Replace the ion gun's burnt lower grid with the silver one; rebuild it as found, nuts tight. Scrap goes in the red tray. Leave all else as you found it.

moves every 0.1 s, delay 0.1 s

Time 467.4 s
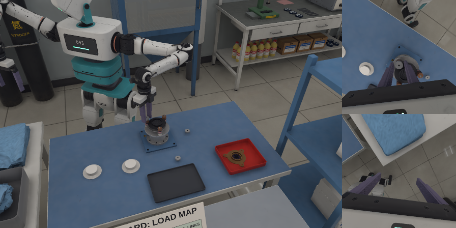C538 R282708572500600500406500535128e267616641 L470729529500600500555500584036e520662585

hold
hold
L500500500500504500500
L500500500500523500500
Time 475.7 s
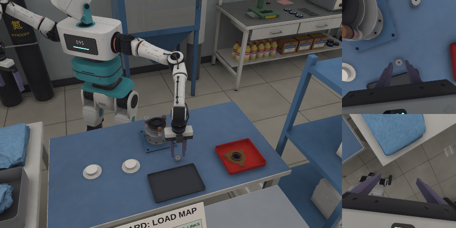C538 R282708571500600500406500535128e267615641 L511755489500600500599500514044e508662560

L500503500
L500501500
hold
hold
L500505500
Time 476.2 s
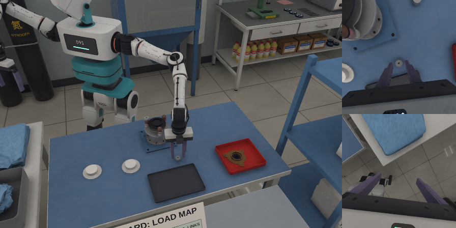C538 R282708572500600500406500535128e267615641 L511756489500600500599500513044e508662560

L499510500
L499512500
L500511500
L500507501
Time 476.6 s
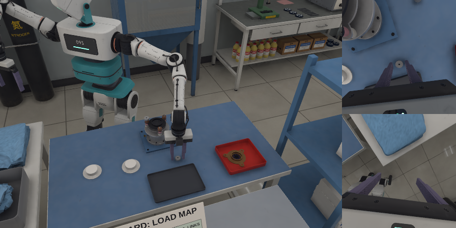C538 R282708572500600500406500535128e267615641 L510760489500600500599500513044e507663558

L500503500
L500501500
hold
hold
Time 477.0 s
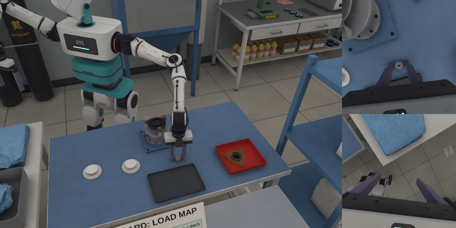C538 R282708572500600500406500535128e267615641 L510762490500600500599500513044e507664558

L500500500500500500460
L500500500500500500460
L500500500500500500460
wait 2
L500500500500500500473
L500499500
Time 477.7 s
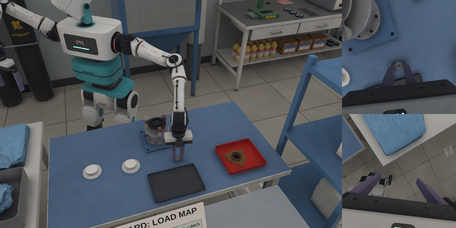C538 R282708572500600500406500535128e267615641 L510762490500600500599500513026e507664558

L500492500
L500483500500497500500
L499469501500481500500
L499458501500465500500
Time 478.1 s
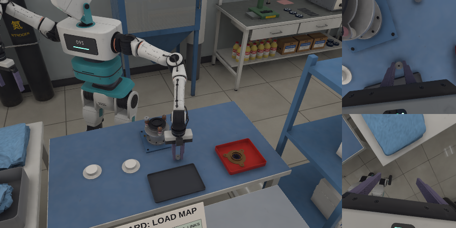C538 R282708571500600500406500535128e267615641 L510757490500600500598500519026e509662561

L497453503500458500500
L495452506501456500500
L492453509501456501500
L488456512500456501500
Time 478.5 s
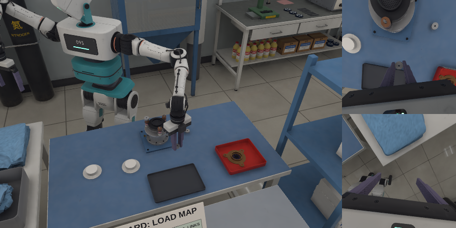C538 R282708572500600500406500535128e267615641 L509736491500600500567500574026e513659567

L482463519500456500500
L477470525501456500500
L471482530501456501500
L468494533501456501500e508505519
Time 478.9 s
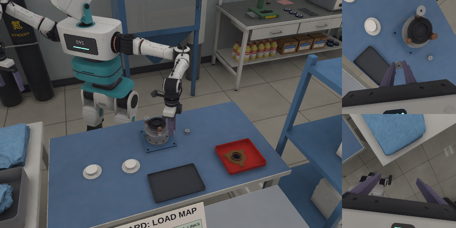C538 R282708572500600500406500535128e267615641 L500720500501600499507501600026e516659575

Re499502501 L470505531501457501500e506508518
L474513527501461501500
L484515516500476501500
L494513506
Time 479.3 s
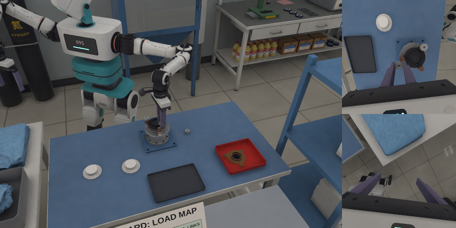C538 R282708572500600500406500535128e267616641 L488723513501600500450501586026e519662582

L499508500
L500504499
L500502500
hold
